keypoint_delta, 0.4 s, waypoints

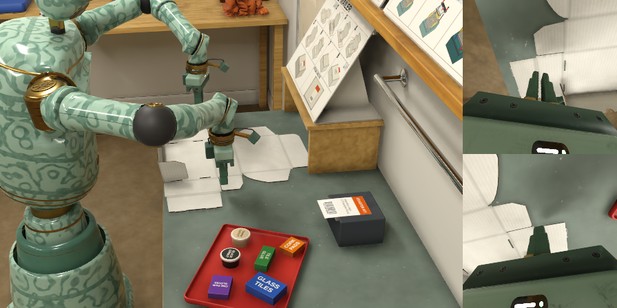R -44 881 1405, 0 100 2, 12 2 -99, 0. L -125 844 1788, 0 100 -1, -21 -1 -98, 7. Base. Camera 933, -1 50 87, 100 3 0

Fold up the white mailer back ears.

R515501496500499499500499499 L542537525510501508493501495 B500500500
